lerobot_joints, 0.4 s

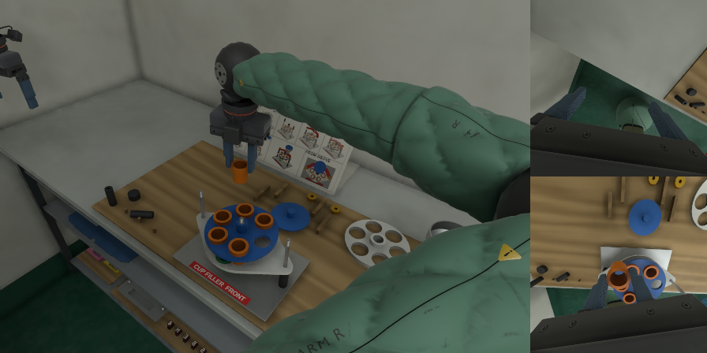R joints 124 49 -115 112 -70 83 58, 705 -223 216, 1 1 -100, -1 -100 -1, 39. L joints 114 64 -101 107 103 -97 43, 713 404 238, 0 0 -100, 0 -100 0, 110. Torso joints 525. Base. Camera 167 -450 647, 75 24 -62, 33 -94 4
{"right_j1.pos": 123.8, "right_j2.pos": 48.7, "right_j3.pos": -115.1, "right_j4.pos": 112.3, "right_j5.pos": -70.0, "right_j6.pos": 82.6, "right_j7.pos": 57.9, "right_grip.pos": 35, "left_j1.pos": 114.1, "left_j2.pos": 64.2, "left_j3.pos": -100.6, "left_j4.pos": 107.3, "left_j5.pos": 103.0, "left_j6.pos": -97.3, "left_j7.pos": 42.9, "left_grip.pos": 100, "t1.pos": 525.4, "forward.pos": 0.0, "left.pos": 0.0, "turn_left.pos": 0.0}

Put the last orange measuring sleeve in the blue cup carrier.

{"right_j1.pos": 128.6, "right_j2.pos": 60.0, "right_j3.pos": -118.0, "right_j4.pos": 122.3, "right_j5.pos": -71.2, "right_j6.pos": 85.3, "right_j7.pos": 69.3, "right_grip.pos": 30, "left_j1.pos": 114.0, "left_j2.pos": 64.2, "left_j3.pos": -100.6, "left_j4.pos": 107.2, "left_j5.pos": 102.9, "left_j6.pos": -97.2, "left_j7.pos": 42.9, "left_grip.pos": 100, "t1.pos": 526.2, "forward.pos": 0.0, "left.pos": 0.0, "turn_left.pos": 0.0}
